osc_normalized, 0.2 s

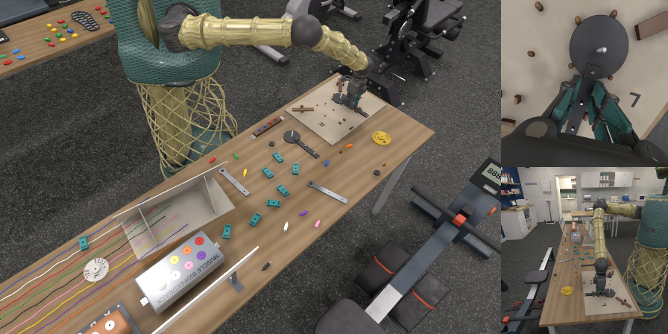R 867 -52 28, 0 0 -100, 65 76 0, 24. Base. Camera 532 -1453 1232, -8 61 -79, 99 14 0

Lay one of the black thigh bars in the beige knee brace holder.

[-0.001, -0.002, -0.002, 0.000, 0.000, 0.000, 0.26, 0.000, 0.000, 0.000]
